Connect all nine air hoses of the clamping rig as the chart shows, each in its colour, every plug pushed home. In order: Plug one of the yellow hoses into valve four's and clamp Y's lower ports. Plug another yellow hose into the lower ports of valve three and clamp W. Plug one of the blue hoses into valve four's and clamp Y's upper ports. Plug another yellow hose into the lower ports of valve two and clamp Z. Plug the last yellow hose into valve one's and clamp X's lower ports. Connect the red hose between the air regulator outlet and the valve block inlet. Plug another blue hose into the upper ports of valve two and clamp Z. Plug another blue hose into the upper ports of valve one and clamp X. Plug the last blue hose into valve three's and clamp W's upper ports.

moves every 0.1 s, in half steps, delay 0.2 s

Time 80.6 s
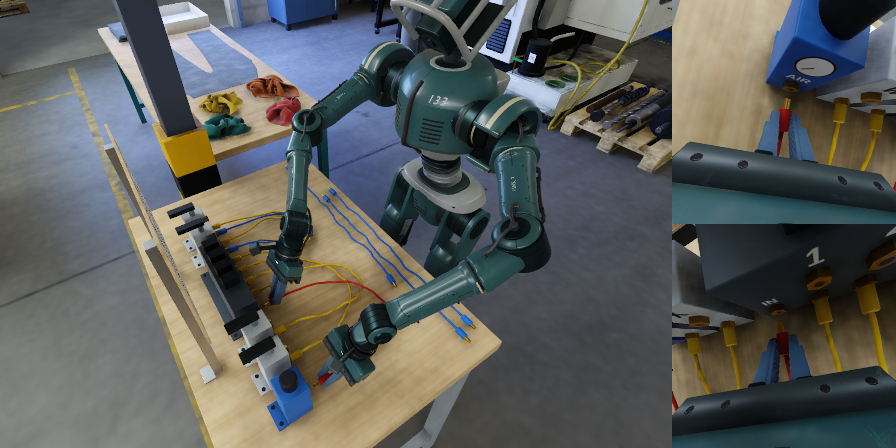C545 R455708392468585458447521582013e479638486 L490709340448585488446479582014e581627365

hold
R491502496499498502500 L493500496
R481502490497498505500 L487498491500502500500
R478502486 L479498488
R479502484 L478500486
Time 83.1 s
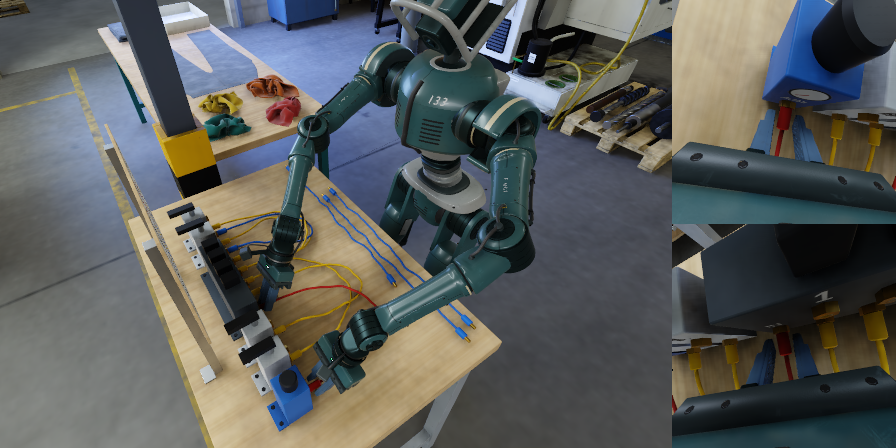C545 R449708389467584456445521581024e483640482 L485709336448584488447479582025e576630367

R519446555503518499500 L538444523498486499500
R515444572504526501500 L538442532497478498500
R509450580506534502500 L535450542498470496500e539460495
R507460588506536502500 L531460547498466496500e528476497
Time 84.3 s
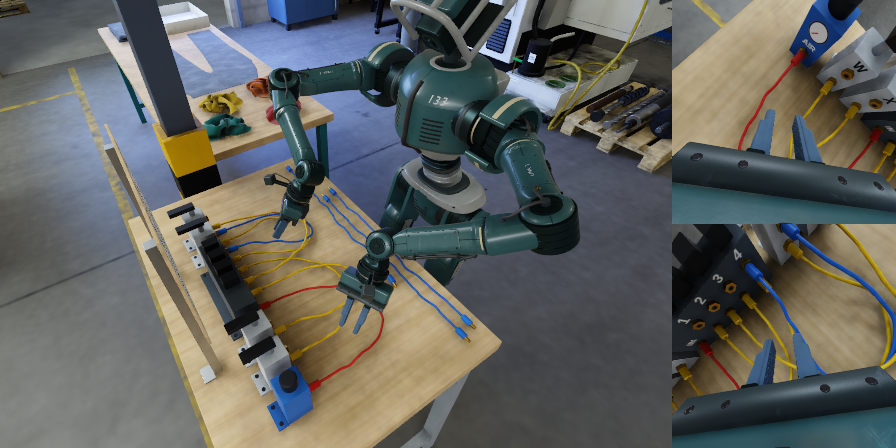C545 R453692444448585490503514599024e461619517 L506692365468586459410487542025e587614364

R498510619507534497500 L532510564501472496500
R500510620507534497500 L533510562501472496500
R500510620506534499500 L532510564501470496500e450508515
R500510617506534499500 L532510564501470496500e449508516
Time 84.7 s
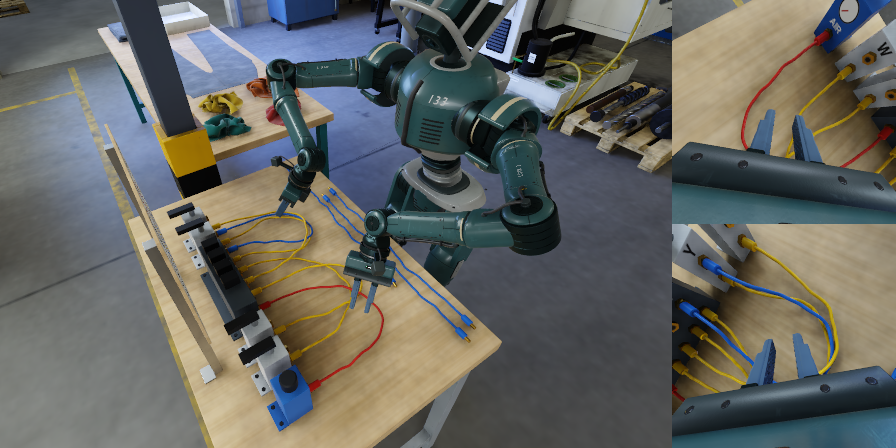C545 R453694466449586504524511596024e459618528 L512694377479586454404490525025e582615365

R498510619507534497500 L532510564501470496500e451512516
R500508617505534496500 L534508565501470496500e453516517
R502508616505534496500 L533510567501470496500e447516523
R503510615505532496500 L533510567501472496500e446508527
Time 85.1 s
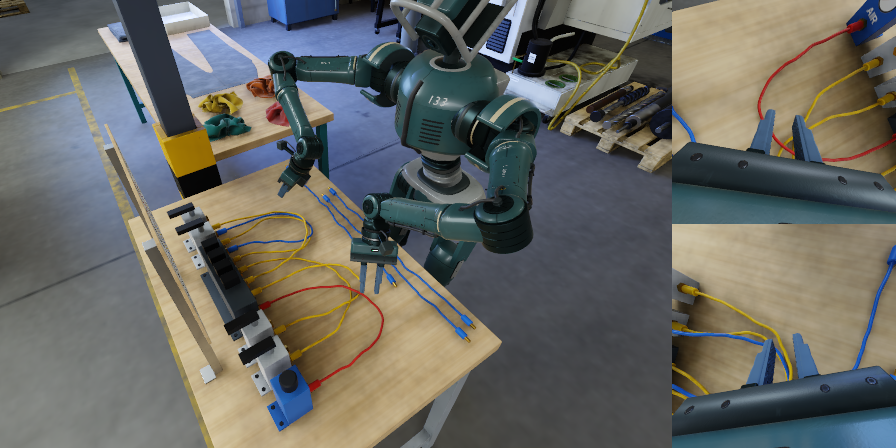C545 R453695491453586519547507588024e459619545 L519696390492587450400493503025e572617368

R501510615504532498500 L533510567501472496500
R502514614504534498500 L534514565501470496500
R503518612505534496500 L534520565502470497500
R503524608505532496500 L531526561503470495500
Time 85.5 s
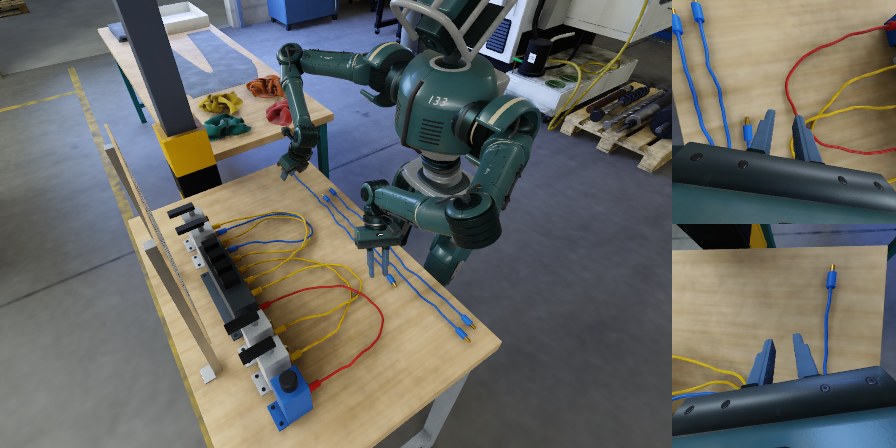C545 R453698515460587531567504574024e464620564 L526698404505586450402496483025e560620373

R504526596504530498500 L528528556503474495500
R504522574501524498500 L521524545502480497500
R501516546501516498500 L515516529501486498500
R500508522 L506508513
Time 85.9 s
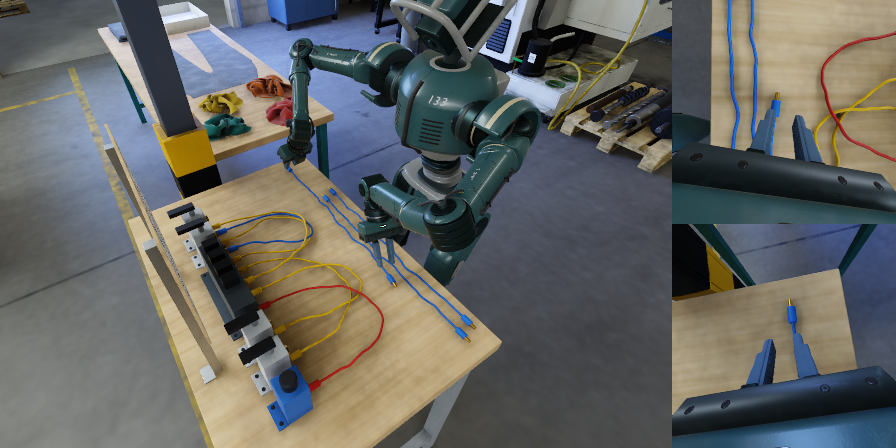C545 R454703537471587541582501557024e473622581 L533703417518587454407500463025e553628379

R500502507
L500500500
hold
R498500499 L501502498
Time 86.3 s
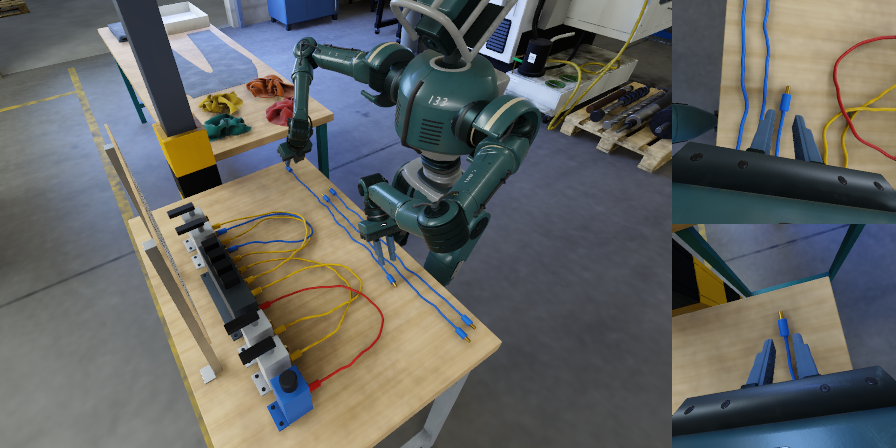C545 R454704541474587542585500553024e476623585 L534704419521587455409500459025e551631381

R496508502 L502508494
R495516508 L503518488
R491528513 L508528481
R488536518500502500500 L508536477
R488538518 L508538477
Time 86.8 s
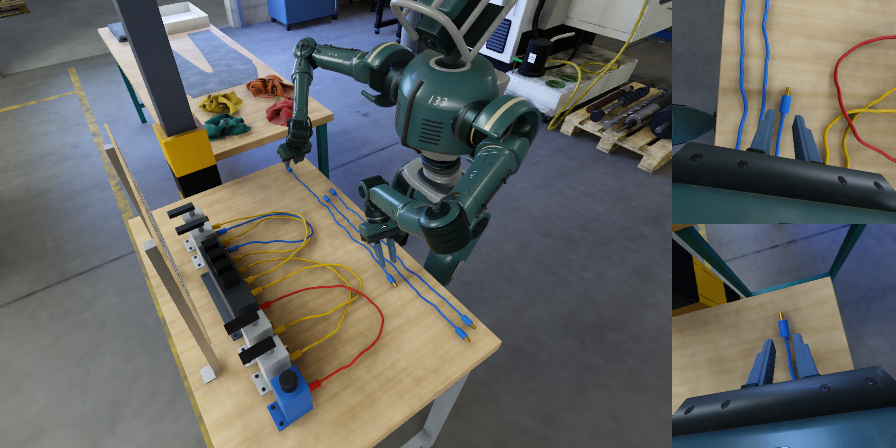C545 R454706542473587542585500553024e476623585 L534706418521587455409500459025e551632380

R492532516 L506532480
R494524513 L506524487
R496514507 L504514493
R498506503 L502506497
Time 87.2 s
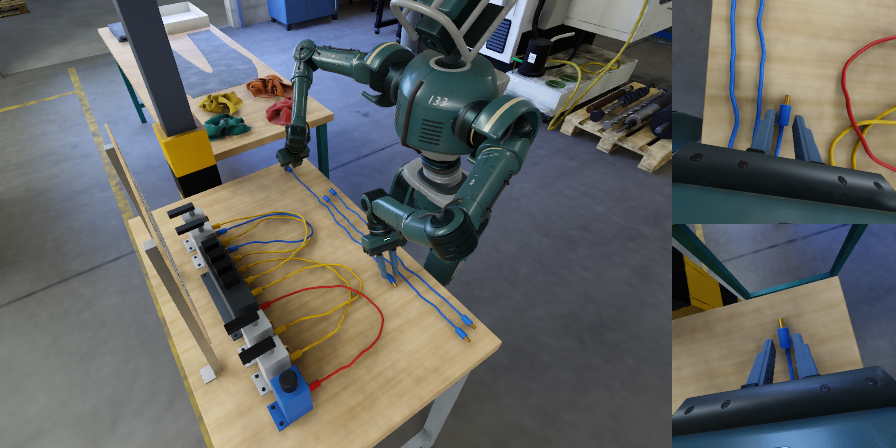C545 R451714546474587543585500553024e476625585 L536714413521587455409500459025e555635378

hold
hold
R500500500500500500475 L500500500500500500475
hold
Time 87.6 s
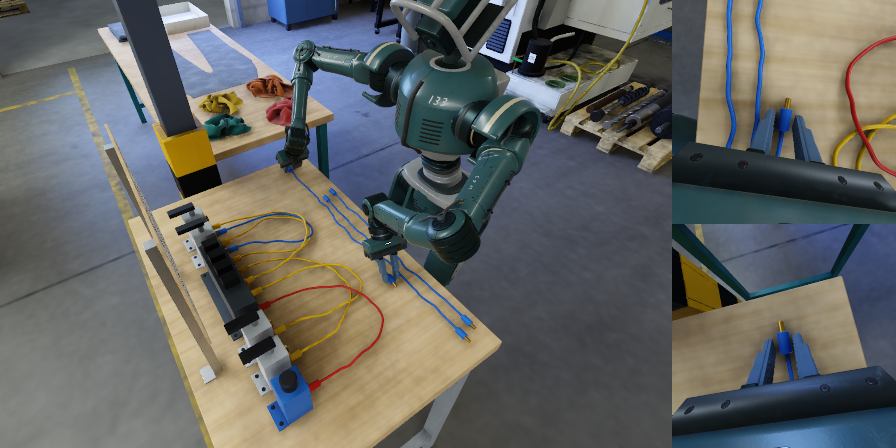C545 R451715547474587543585500553024e476625585 L536716413521587455409500459025e555636378

hold
hold
hold
hold
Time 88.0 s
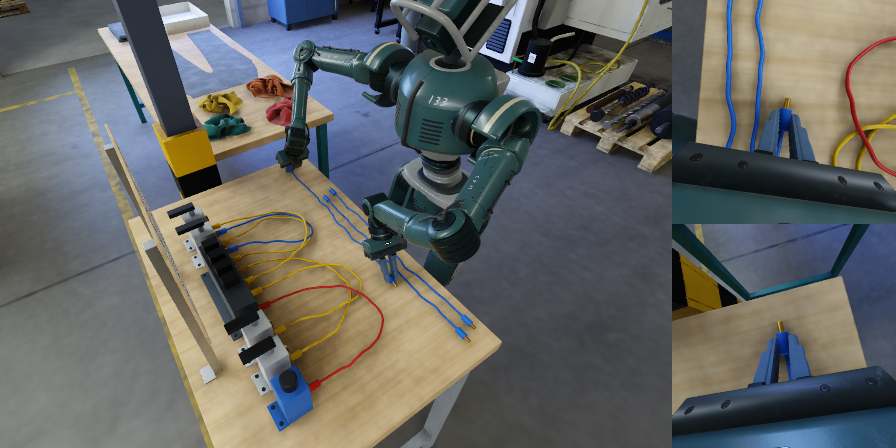C545 R451715547474587543585500553014e476625585 L536716413521587455409500459014e555636378

R499486497499496502500 L497486501499504502500
R499468494499490502500 L494468501499510502500
R494448487499480502500 L486448503501518503500
R489438476498472503500 L473436504501524503500
R480440461498468503500 L453438503498528503500
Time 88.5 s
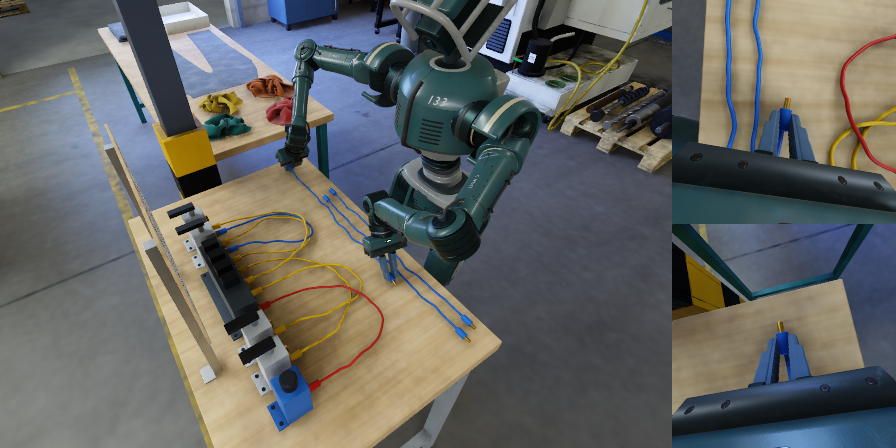C545 R451712546472587541583501555013e477625586 L536712413518587454407499462014e555634378

R471452450496464502500 L438450503498530503500
R463460440496462502500 L428460500499532504500
R461464436495464504500 L423464500498534506500
R461466431495464504500 L423464500498534506500
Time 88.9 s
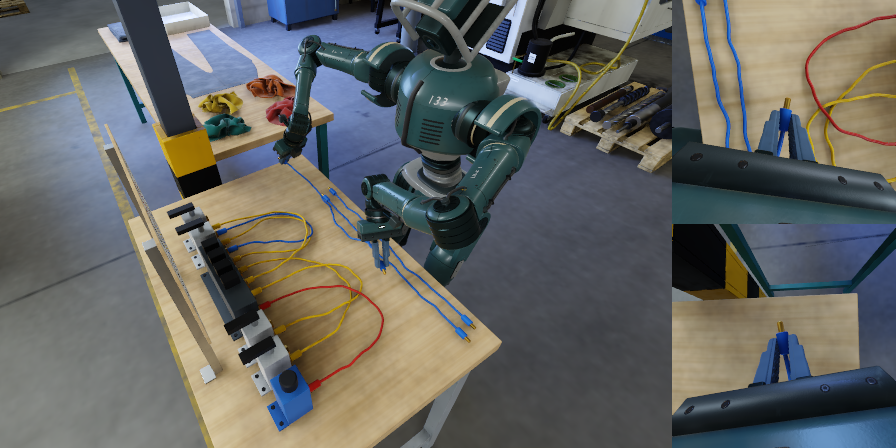C545 R447700539462587532568503573013e479623589 L527700413507587451402497481014e553625378

R462468434495462504500 L422466502500534507500
R462466434493460503500 L422466502501534506500
R464466435494462501500 L422466502501532506500
R463470433494462501500e483484475 L421470503501532506500
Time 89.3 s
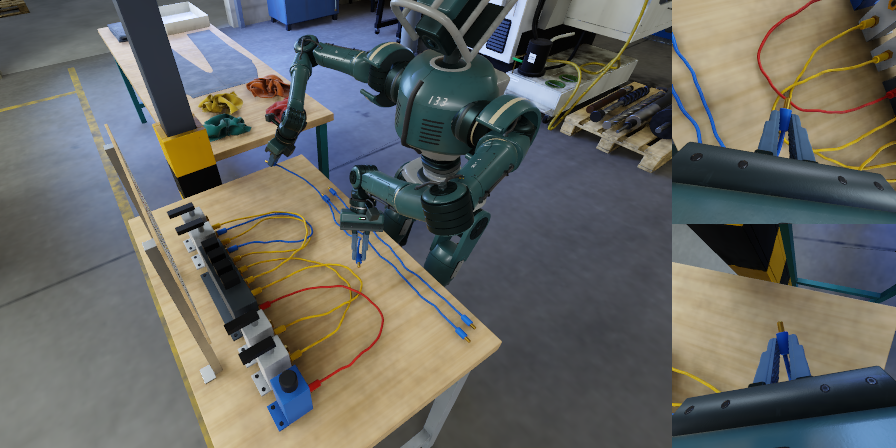C545 R439693525453586518546507588013e476621585 L511693413491586451400493506014e550618380

R464480431494464501500 L421478503501534506500
R464492431494464501500 L420492505501534506500
R467504430494462501500 L420504505501534506500
R465512429493462500500 L419512507501534506500
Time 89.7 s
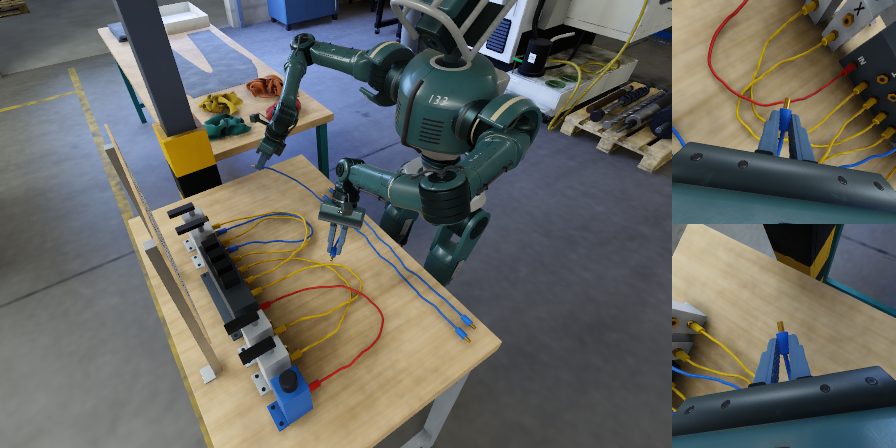C545 R430686509449586500517511598013e471618579 L492687414475586456406489532014e548614383

R467516430493462500500 L421516508502534504500
R468518429493462500500 L420518509504534505500
R468518429493462500500 L420518509504532505500
R468518429494464498500e479498452 L421518508504532505500
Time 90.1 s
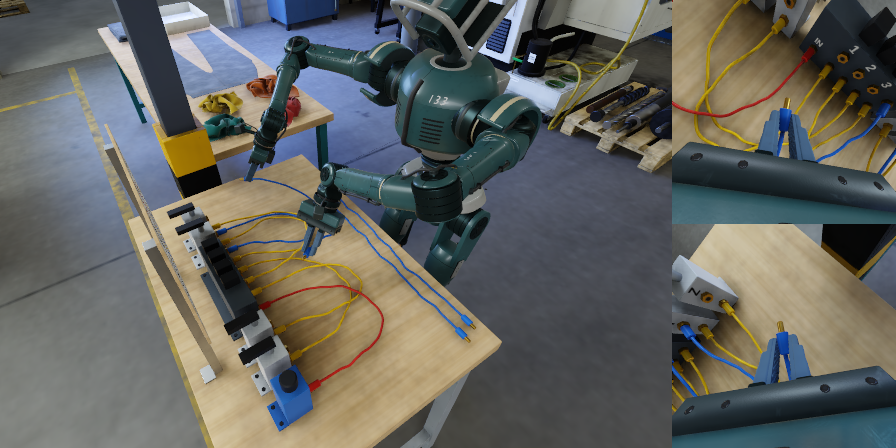C545 R423689494452586482489514598013e467619572 L475689415463586465417486554014e544616386

R468516429496464499500 L421518508504534505500
R466516432496464499500 L423518504504532505500
R466518439496468499500 L427520502503528502500
R462518449496474499500 L435520493503524502500
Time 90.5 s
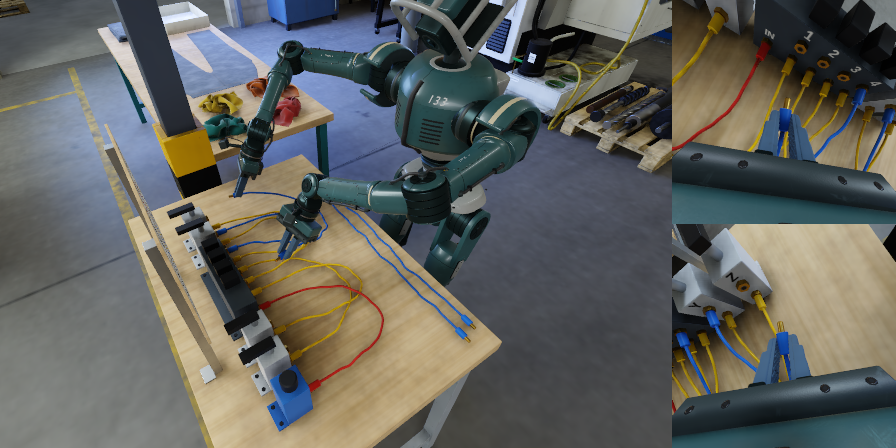C545 R417692481458585469467518593013e464619564 L460692416454585476430482570014e541620388

R461518458496480499500 L445520485503518502500
R467514471497488501500 L462514482502510501500
R478508483500494500500 L477510487500506500500
R490504493500496500500 L489504495
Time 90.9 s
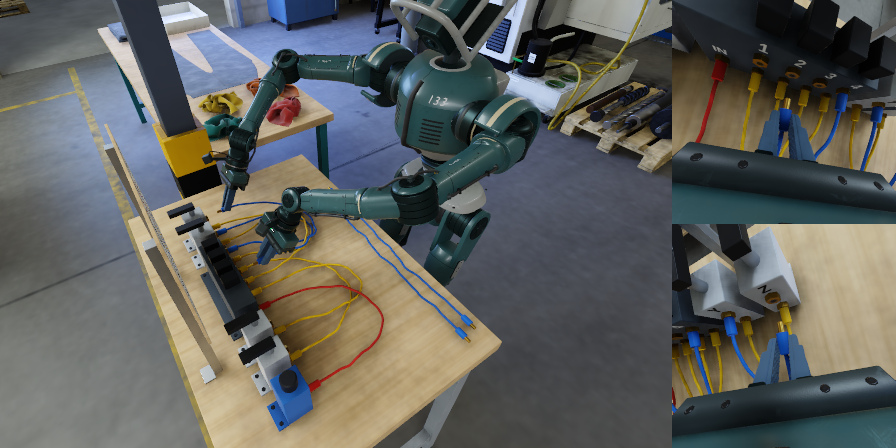C545 R409696469467585459449521584013e460622553 L446696415449585486444479580014e538625393

R497500498
hold
hold
R495500497499500502500 L492502490
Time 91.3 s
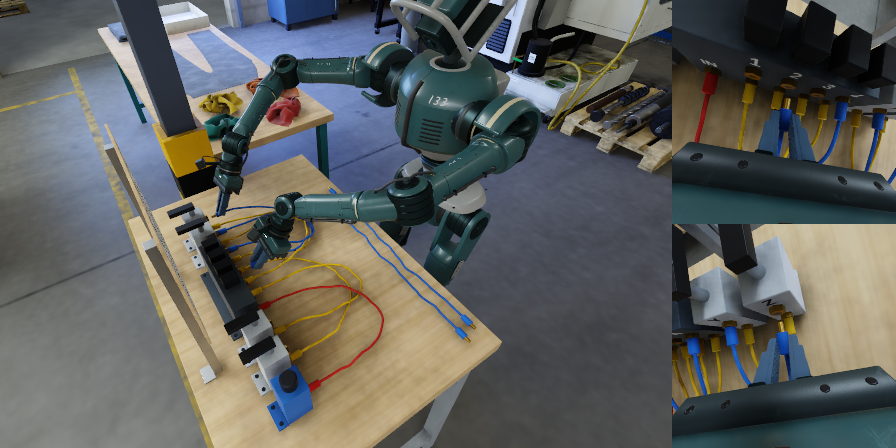C545 R406697467468585457446521582013e460624550 L443697413448585488447479582014e537627395

R487498494 L483504482499498502500
R482500491 L479504481
R480500487 L478502486
R478500486 L478500486
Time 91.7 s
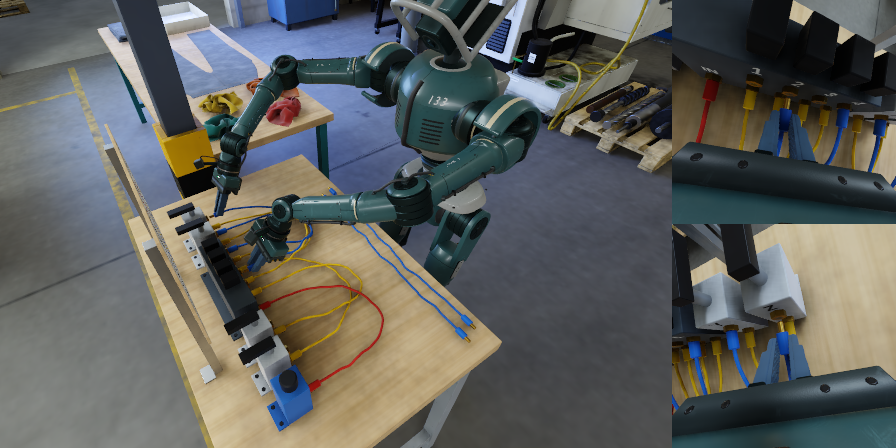C545 R404697466468584457446521582013e459624549 L440698411448584487446479582014e536628396

R472500484 L473500480
R470500483 L473502480
R472500484 L473502480
R473500482497502505500
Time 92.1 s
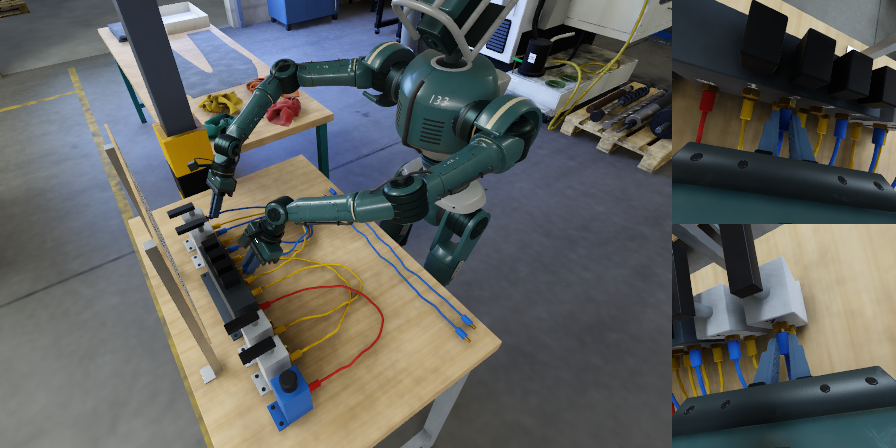C545 R402697464469585458446521581013e459625545 L437698409449585488446479582014e534630399

R479500488 L483502486
R489500495 L491502492
R497500501 L499502497
R503500502 L504500501
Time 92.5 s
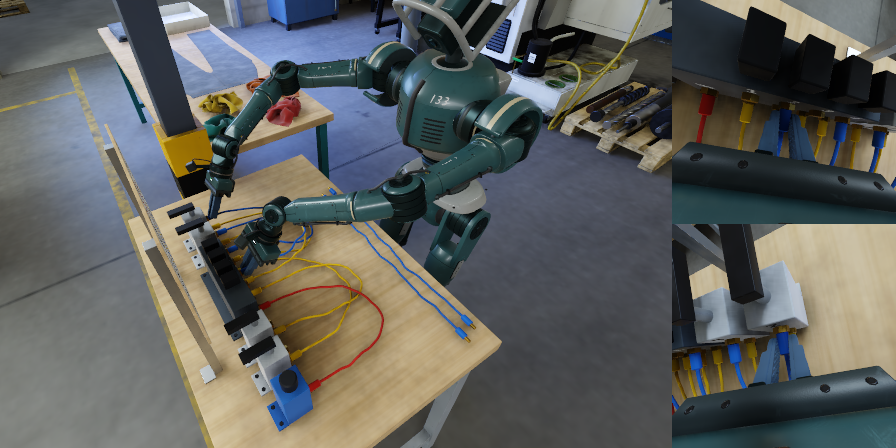C545 R401697463469585458446521582013e459626543 L436698409449585488446480582014e533631401

R507500504 L506500502
L506500502
L506500502500500500500
hold
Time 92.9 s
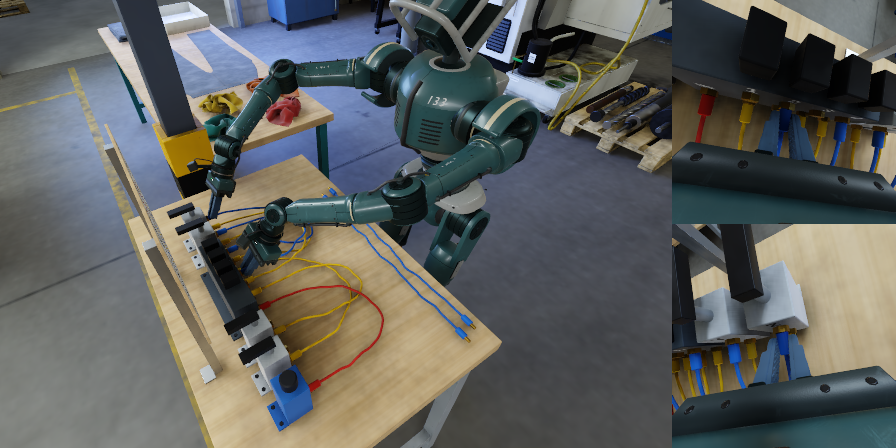C545 R401697463467584457446521582013e459625545 L436698409448584487446479582014e534629398

hold
R505498503501500498511 L504500501501500498511
R503498502
L500498500
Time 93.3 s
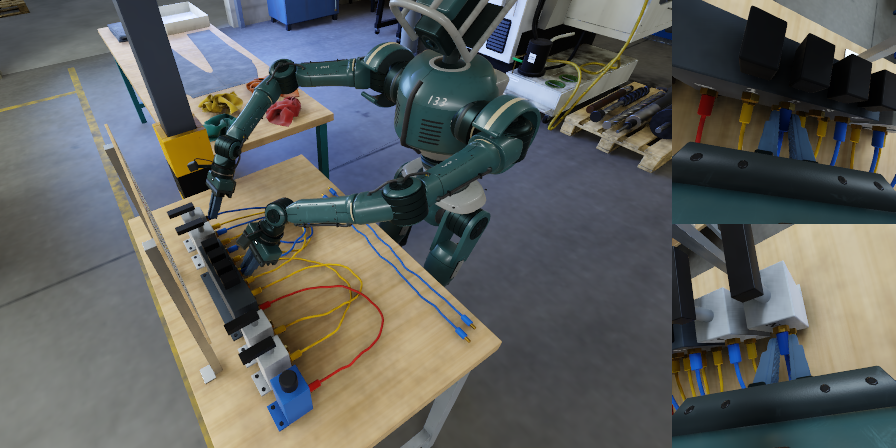C545 R401697463467584457446521582017e459625546 L437698409448584488447479582019e535629398

R497498501 L498498499
R504490508e501486510 L508490503
R516476515500502500500 L523476505499498502500
R528462523502508501500 L541462503497490501500
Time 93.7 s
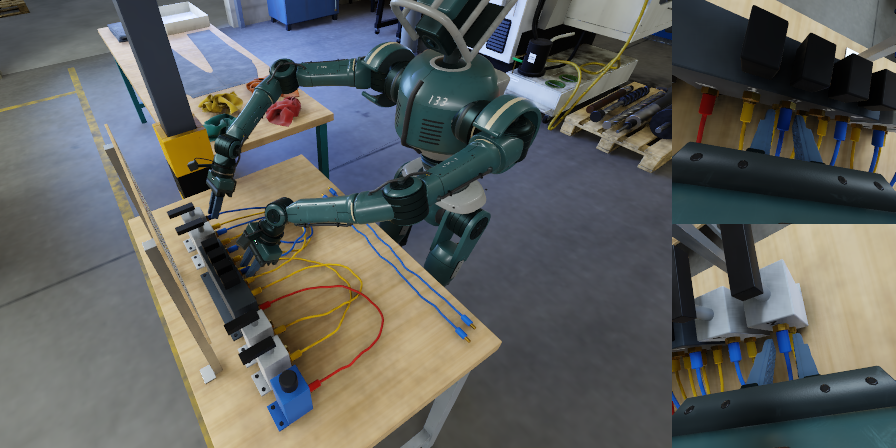C545 R401696464467584457446521582024e459624546 L437697409448584488447479582025e535629397

R536458529502516501500 L554458497497482498500
R542466527504526501500 L564466490498474496500
R548480525506534499500 L570478484498466496500
R553488521504536501500 L578486480498462496500e524466475
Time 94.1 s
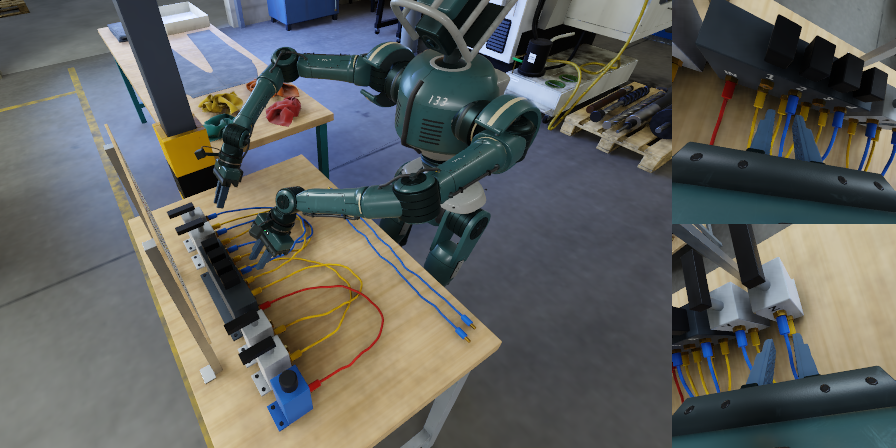C545 R407689469463584461453520586024e460619552 L446690409449584482440480577025e538623392

R555494522506536502500 L585494477498462496500
R560502525506538502500 L597500473496464495500
R567508525506538499500 L605508468496464495500
R572514526506536499500 L611514465499462494500
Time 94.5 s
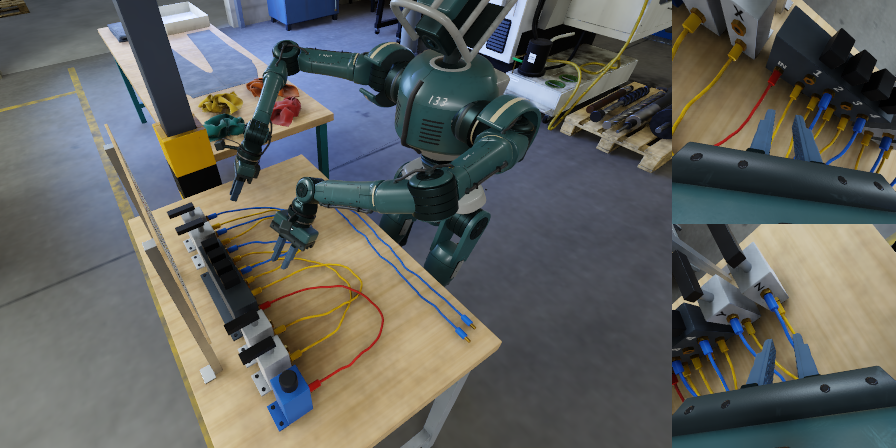C545 R418687474454585475477516596024e461615556 L463688405458585468421483559025e544616386

R573514524506536499500e495498485 L611514466499464494500
R574516525506536499500e494498472 L614514465499464494500
R573514524506536499500 L612514464499464494500
R574514525506536499500 L614516465499462494500
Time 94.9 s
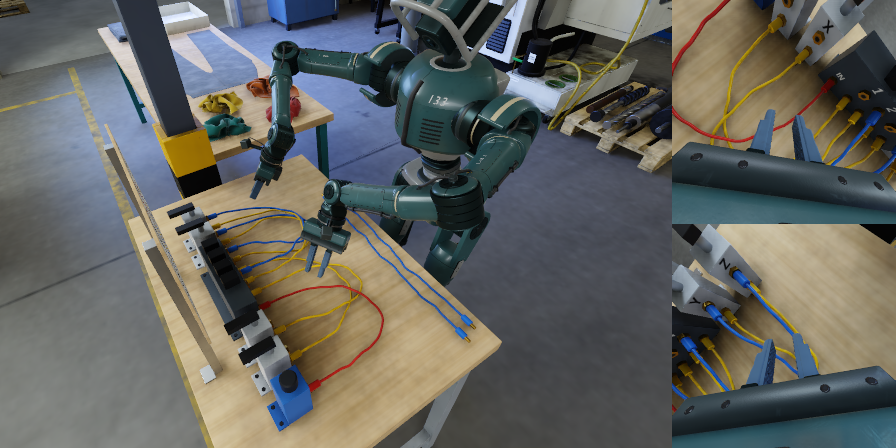C545 R433689479449585491503513599024e461615555 L487690398470586458408487537025e553614378

R574514525507536497500 L616514466500462493500
R574514525507536497500 L616514466500464493500
R576514523507536497500 L616514466500464493500
R577514524506536499500 L615516468500462493500e560504477
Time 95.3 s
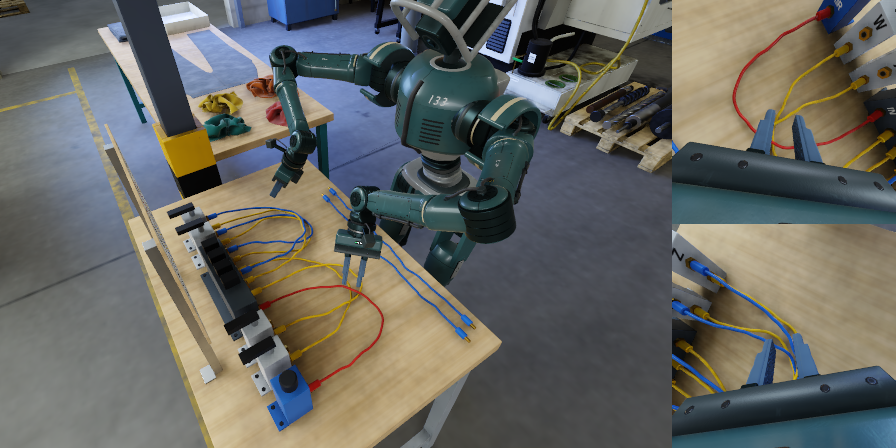C545 R449692484449586507529509595024e459617549 L510693391486586451401490512025e565614371

R574512525504536498500 L614514469500462493500
R576514526505536496500 L615514468499464494500
R577514525505536496500 L615514470501464496500
R577516522505536496500 L614518469502464494500
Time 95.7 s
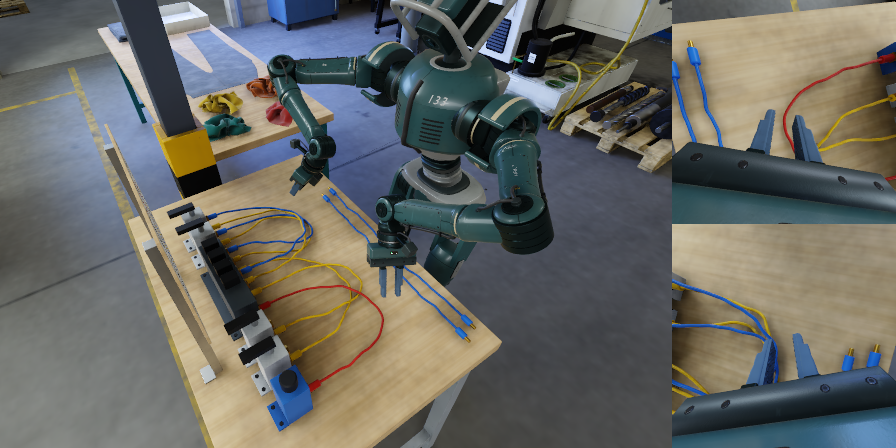C545 R465695489455586522553506585024e458621541 L534695385502586450401494485025e579615366

R576520523505536496500e503530463 L610522472502464494500
R573528524505536496500e504520457 L606526474502464494500e598528497
R568530521504534498500e503512459 L597528476502468494500e592528503
R551524514502526497500e504516472 L574526482502476497500e573522512
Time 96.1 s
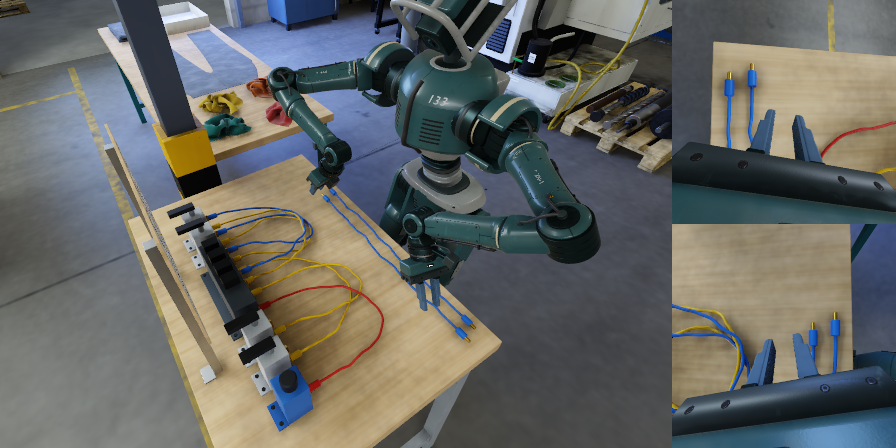C545 R481699494464586535573502569024e459627533 L558700379518587453408497460025e598619363

R532516509501516498500 L545518489501484498500e547520509
R516508505501508498500 L522508495
hold
hold
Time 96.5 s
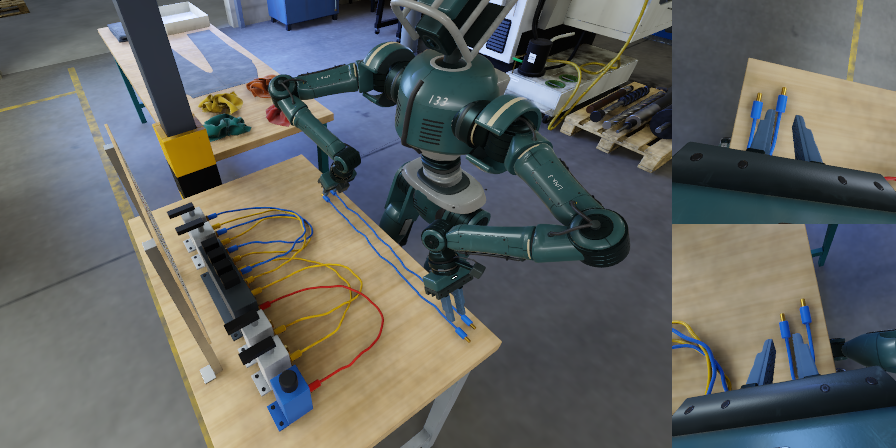C545 R491704497472586542583500556024e459630527 L572704376527587458416500446025e614624364

L500500500500498500500
hold
hold
R496510502 L502508497
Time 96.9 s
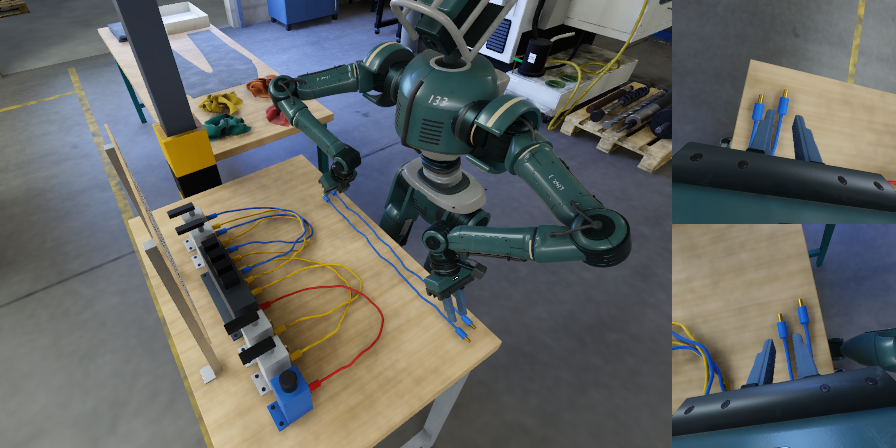C545 R491704497472586542583500556024e460631527 L572704376527587458416500445025e615624365

R494520506 L504518493
R491532511498502499500 L507532490
R488540514 L509540487
R487540516 L512540486
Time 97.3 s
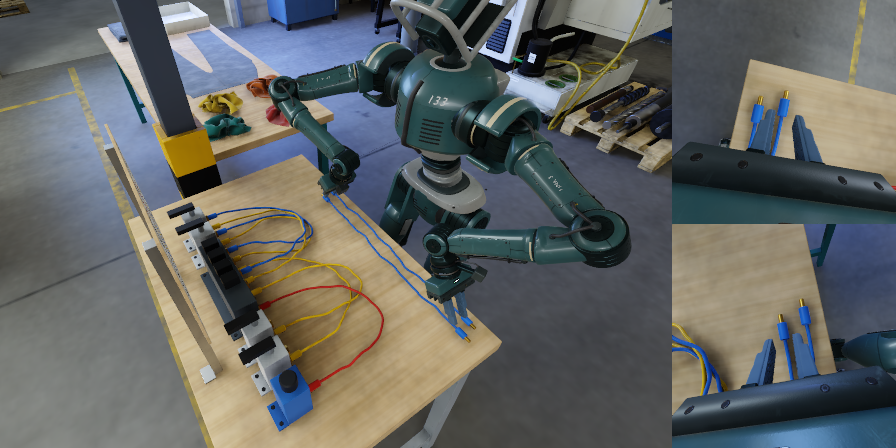C545 R490707498472586542583500556024e460631528 L573707375527587458416500445025e615625365

R488534514 L510532485e509516504
R492524512 L508522488
R496514507 L507514493
R498508503 L502508497
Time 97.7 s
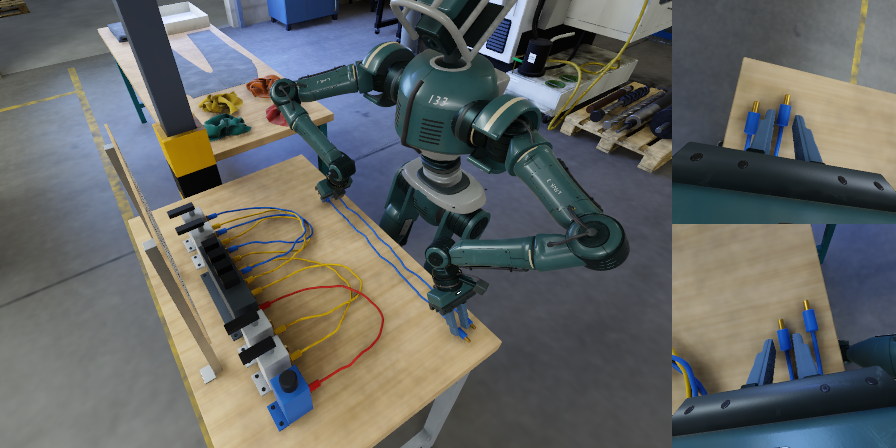C545 R487714501473587542584500555024e460635531 L575714372527587458416500445025e615627365

hold
hold
R500500500500500500475 L499500502500500500475
hold
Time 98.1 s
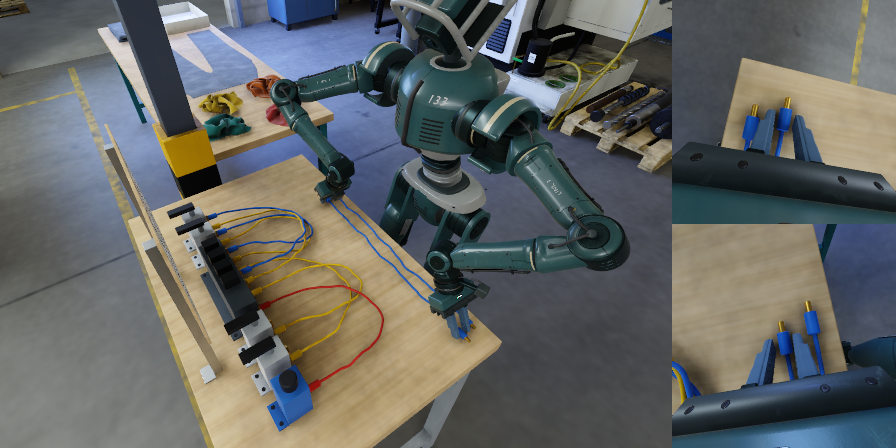C545 R487716502473587542584500555024e460636532 L575716371527587458416500445025e616628365

L500500500
hold
hold
hold
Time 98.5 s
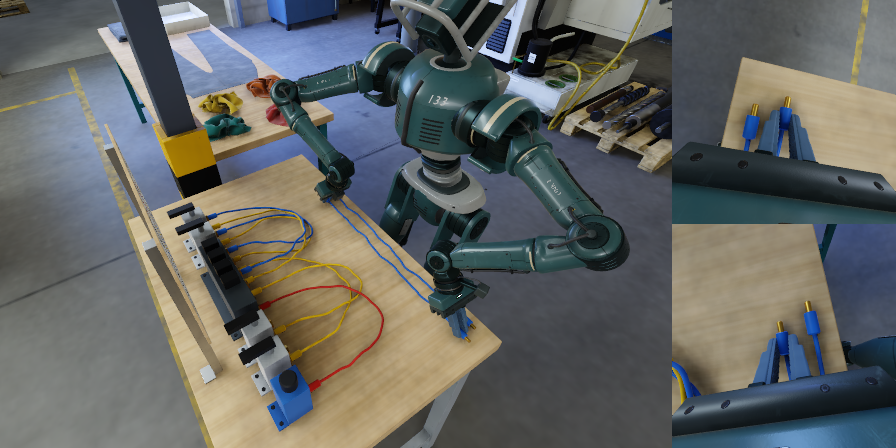C545 R487716502473587542584500555013e460636532 L575716371527587458416500445014e616628365

R501486498499496502500 L497486501500504500500
R501468496499490502500 L494468501500510500500
R495448485499482502500 L486448503499518502500
R492434473498474503500 L472436503498526503500
R483438453496468502500 L448440502497532505500
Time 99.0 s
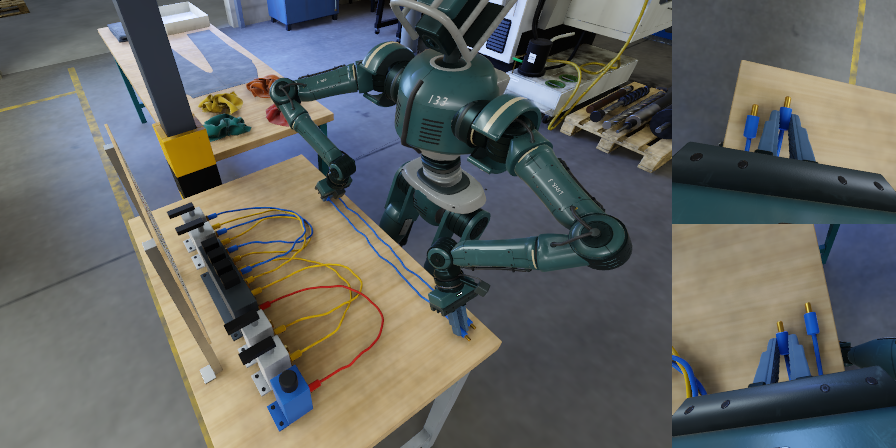C545 R487713501471587540582501558013e460634532 L575713371526587458415500448014e618627365

R474448437496464502500 L431450503497534505500
R467460426495464504500 L417460503499536504500
R465464419495464504500 L411462501499538504500
R464466416495462504500 L408464502498538506500
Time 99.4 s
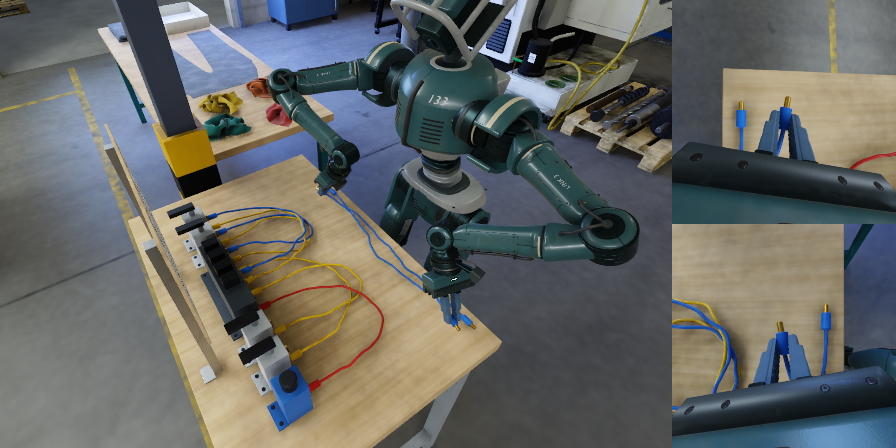C545 R484700492462587531567503574013e459625528 L565701372513587452406496467014e618625365

R466468418493462503500 L408466502498536506500e453482491
R468466417493464503500 L408468504501536506500e456482495
R468466417494464501500 L408468504501538506500e458484499
R468472417494462501500 L410472506501538506500e461484498
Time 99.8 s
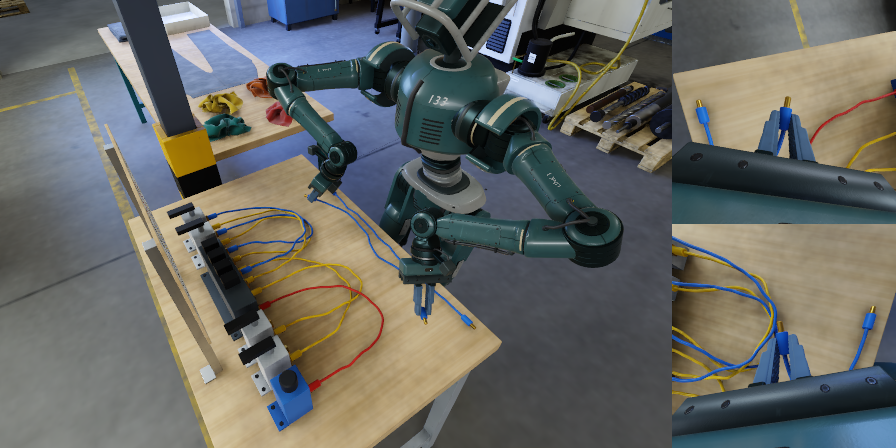C545 R476693475453586516545507589013e460619522 L546693372496586450400492494014e608622363

R468478414493462503500 L407476506501538506500
R469492413493462500500 L405490507501538506500
R469504413493462500500 L406504508503536507500
R470512411493462500500 L405512509503538507500
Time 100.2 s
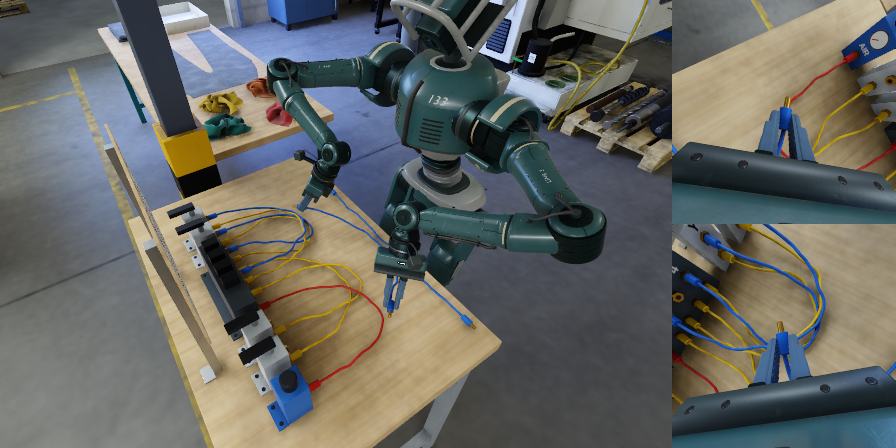C545 R469686455449586498516511598013e461614517 L524687373478586454404489525014e597618363

R473516410493462500500 L406516512503538507500
R473518410493462500500 L406518512503538507500
R475520411494464498500 L406518512504536505500
R475520411492464497500 L406518512504538505500
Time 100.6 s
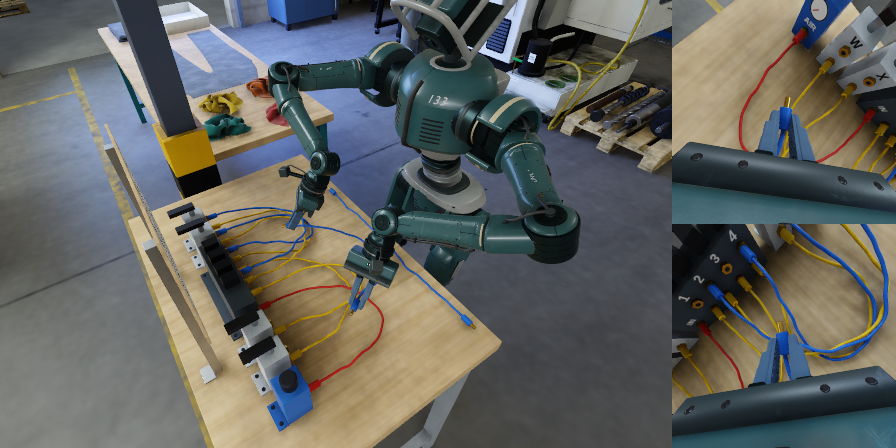C545 R464688439451586483492515599013e462615513 L507689375465586462413485547014e589619364

R473520413492462497500 L407520513504538505500e443504513
R471520416494464498500e513518470 L412520509504534505500
R470520423494468498500 L417518503502532504500
R465520436494474498500 L428520493503526502500
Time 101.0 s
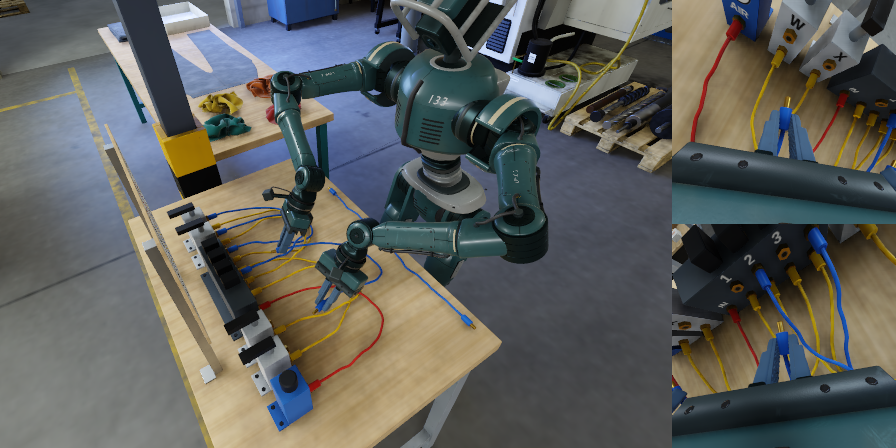C545 R458692420459585468466519592013e464620507 L487693377454585476429481568014e578621366

R463520454497482498500 L442520483503518502500
R468516469497488498500 L459516482502512501500
R479510481498494499500 L476508486
R490504493 L490504493500502500500
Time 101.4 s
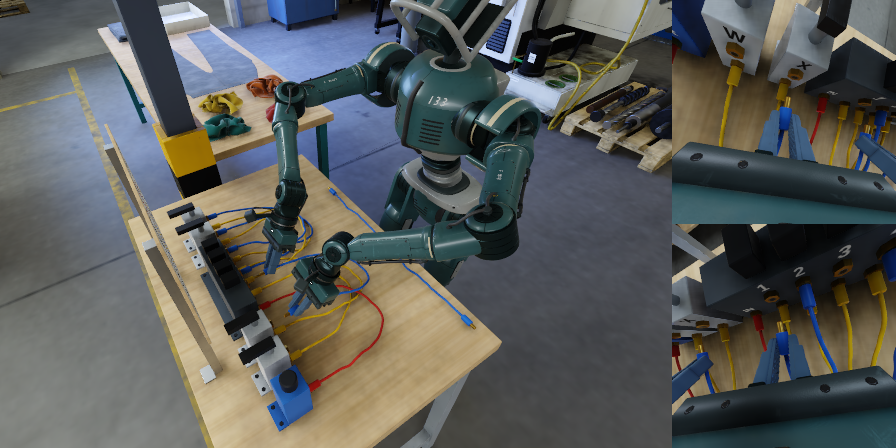C545 R451696406467585458449521583013e467625500 L471697376448585487444478580014e567624370

hold
R499502502500500500500
hold
hold
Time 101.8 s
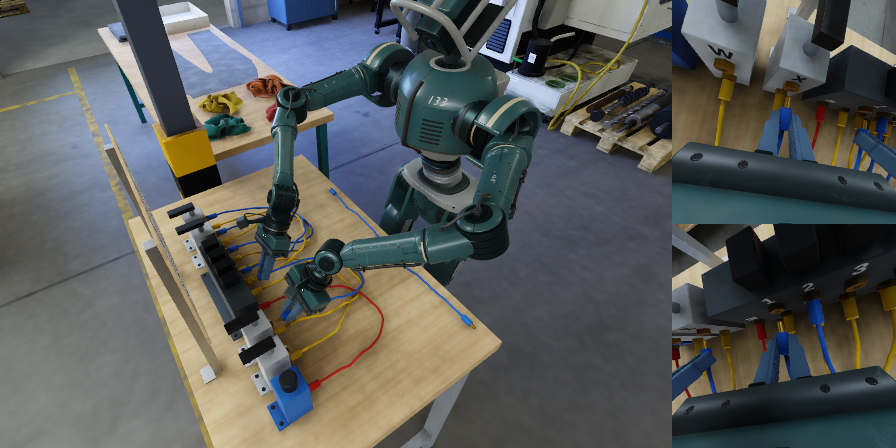C545 R448697404469585457447522582013e468627499 L468698374448584489446477581014e565625371

R500500500
R495500497 L497500498499500502500
R488500490499500502500 L490500493
R483500486 L485502490
R481500485 L482500488
